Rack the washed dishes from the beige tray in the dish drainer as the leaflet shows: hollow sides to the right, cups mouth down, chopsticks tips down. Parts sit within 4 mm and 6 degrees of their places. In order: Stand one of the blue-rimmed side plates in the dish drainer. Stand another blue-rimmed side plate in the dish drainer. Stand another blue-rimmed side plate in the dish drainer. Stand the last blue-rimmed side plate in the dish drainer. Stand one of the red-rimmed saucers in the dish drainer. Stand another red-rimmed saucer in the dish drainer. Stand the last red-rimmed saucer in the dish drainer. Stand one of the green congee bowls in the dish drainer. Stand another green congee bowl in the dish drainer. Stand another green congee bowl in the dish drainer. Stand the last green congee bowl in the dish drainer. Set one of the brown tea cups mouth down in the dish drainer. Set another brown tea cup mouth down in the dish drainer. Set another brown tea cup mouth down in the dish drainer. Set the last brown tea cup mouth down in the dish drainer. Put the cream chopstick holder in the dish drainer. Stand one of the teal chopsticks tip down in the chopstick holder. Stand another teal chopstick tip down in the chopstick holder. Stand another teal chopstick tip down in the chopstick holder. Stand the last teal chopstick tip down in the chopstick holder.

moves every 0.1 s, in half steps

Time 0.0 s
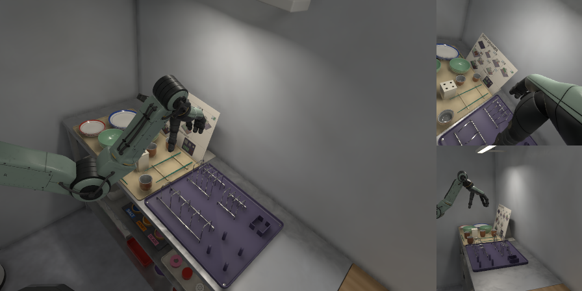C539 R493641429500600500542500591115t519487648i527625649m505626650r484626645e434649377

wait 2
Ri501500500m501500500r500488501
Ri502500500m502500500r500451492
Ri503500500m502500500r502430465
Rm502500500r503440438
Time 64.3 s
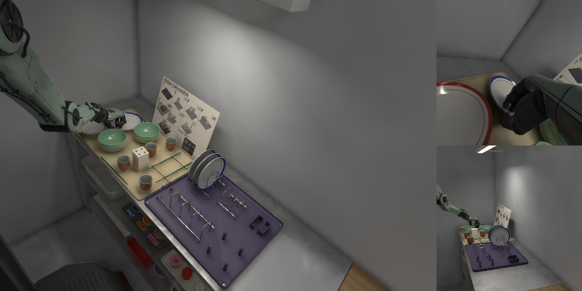C539 R398726538509597521539477589015t519539649i531573650m508575650r487549580e395633424

Rt500504500i500497500m500501500
Rt500504500i500500499m500501500
Rt500501499i500497499m500499500
Rt500505498i499494498m500497499r500500498
Rt500506498m500496499r500500496
Ri499494498
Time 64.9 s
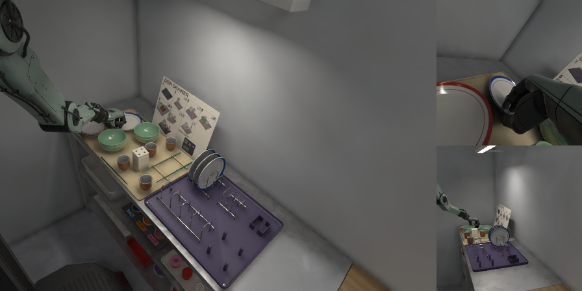C539 R398726538509597521539477589012t519541648i531572650m508574650r487549578e395633424

Rt501508498r500500496
Rt501509497i499494498m499497498r500500497
Rt501510497i499493498m499496498r500501497
R500500500t501511497r500501497
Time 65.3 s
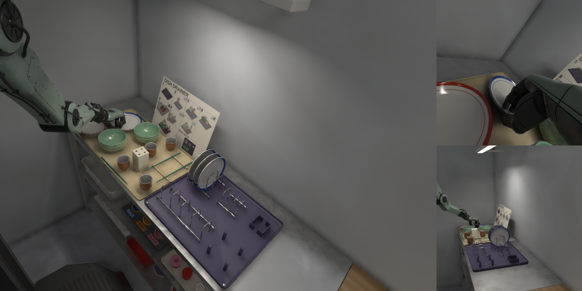C539 R398726538509597521539477589011t520542648i531571650m508574649r487549573e395633424

R499498502
R501494503t501513496i499492498m500496499r500501498
R501492503
R501492503t501515495i499491497m500495498r500501498
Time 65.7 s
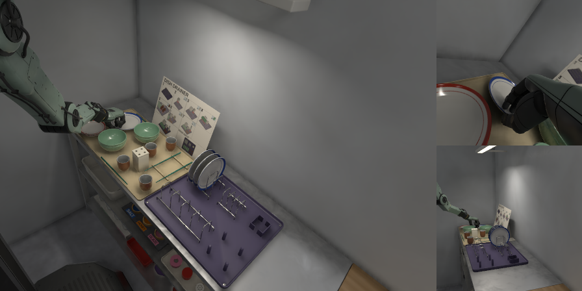C539 R398725539509597521539477589010t520542648i531570650m508573649r487550571e395633424

R501488503t501516495m500495498r500501498
R501480503t501517494i498491497r500501498
R500470500
R500458496
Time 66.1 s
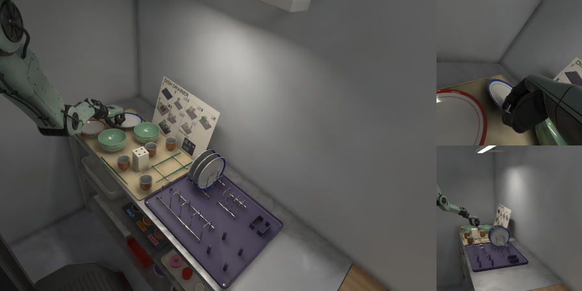C539 R398720539509597521539477589006t519545647i530569650m508572648r487552569e395635421

R497446492
R497438496496500503500t502512496i499491497m499494498r500500499
R502432505492500503500
R508430517487500505500
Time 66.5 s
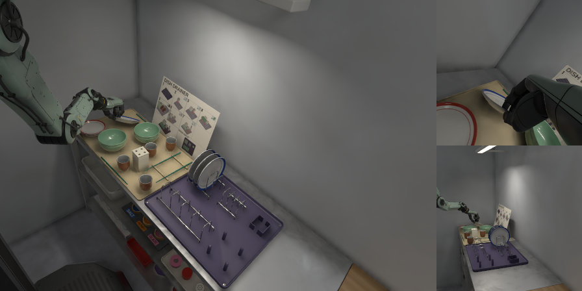C539 R398707538508598519539480590001t519549646i530567649m508570648r487552568e396638416

R512428530481500509500
R515426538475500511500
R517432539470500512500
R513436533469500514500
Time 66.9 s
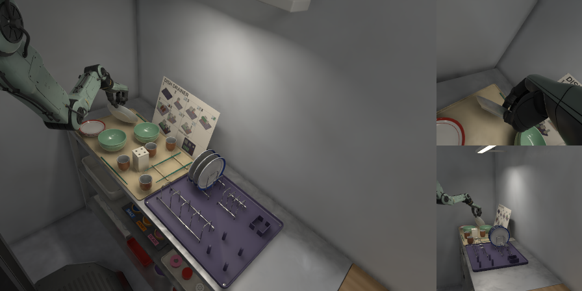C539 R401692545500600501540499592000t519550646i531567649m507570648r487552568e398630429

R511436523469500514500i498492497m500495498
R514436504471504515500
R523436475480512515500
R527444446490518513500
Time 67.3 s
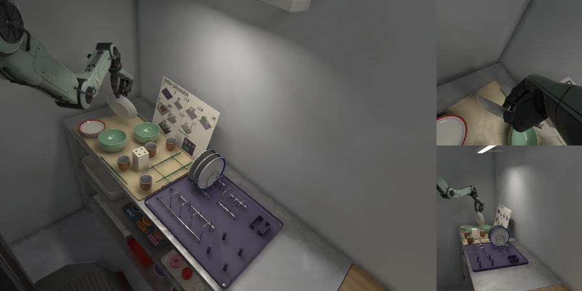C539 R403678545488597481542522588000t519550646i530566649m508570648r487552568e402621441

R530458430497520512500
R529466428500522509500
R535470424503524508500
R539472417504526511500
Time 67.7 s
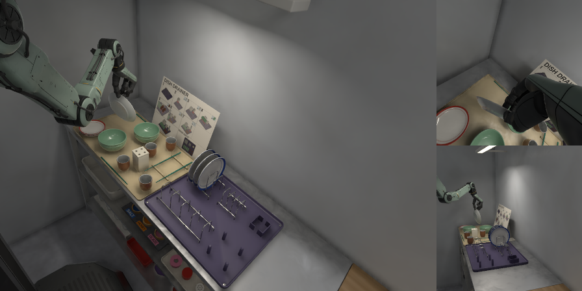C539 R410669529478596485554525580000t519550646i530567649m508570648r487552568e405631429

R545474408504528511500
R547474403504530511500
R551478400504530511500
R553482401504530511500
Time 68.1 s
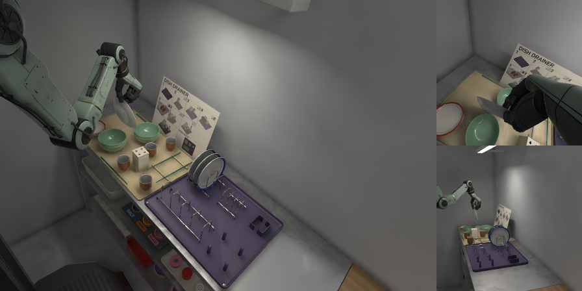C539 R420664509468595495568527568000t519549646i530567649m508570648r487552568e408640411

R555484404503530512500
R557486405503530512500
R557490405504530511500
R560492404504530511500
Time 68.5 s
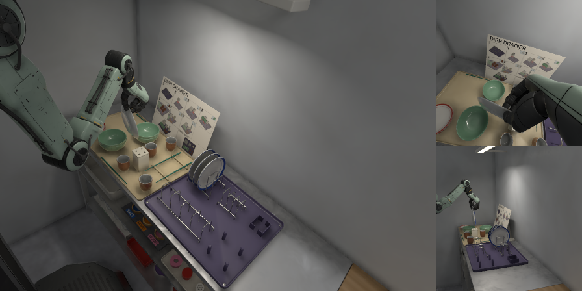C539 R431660488459591507579531552000t519549646i530567649m508570648r487552568e410645395

R562492405506532511500
R564496406506532511500
R565498407504532511500t502508498i499491497m500495498
R566498410504532511500
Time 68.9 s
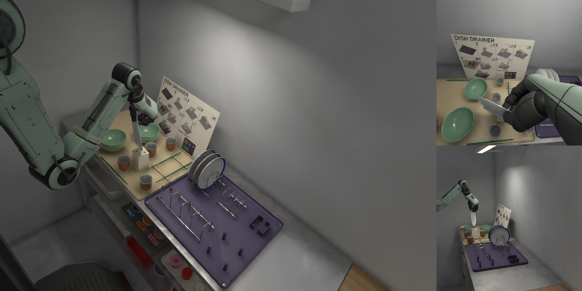C539 R445659468455586521586537534000t519549646i530567649m508569648r487552568e408648381

R566500410504530511500
R568500410506532511500t502511497
R569500413507532510500
R569502418505532509500
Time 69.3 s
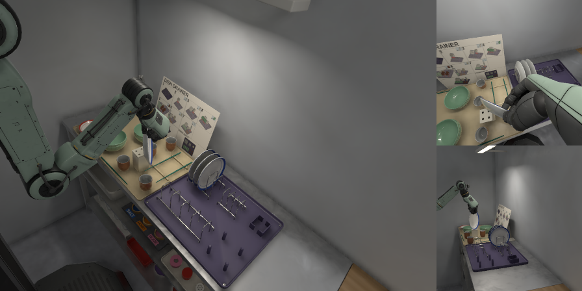C539 R460659450454581536589544516000t519548647i530566649m508568648r487552568e405648374

R570502420504532511500t502512496i498490497m500495499
R573502419504532511500
R576500421504534511500
R578500422506534511500
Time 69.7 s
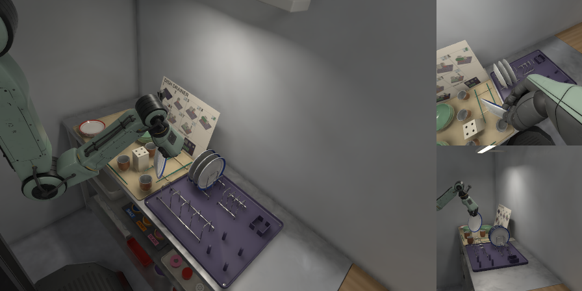C539 R476658433457575550586551497000t519548648i530565650m508568648r487552568e407648373

R580498423506534511500
R581498425506534511500
R578496432504534511500
R570494444502530510500
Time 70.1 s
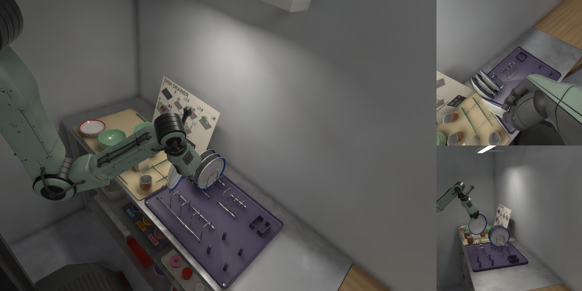C539 R494658418464568564577560479000t519548648i530565650m508568648r487552568e416647373

R568496468503524508500
R570500502503516504500
R572504531500508500500
R569504550498504499500
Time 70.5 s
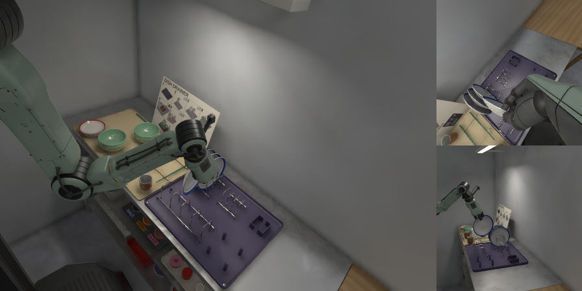C539 R510657417469565569572564472000t519548648i530565650m508568648r487552568e429645374

R563504558
R558504560
R554504558501502498500
R550502559
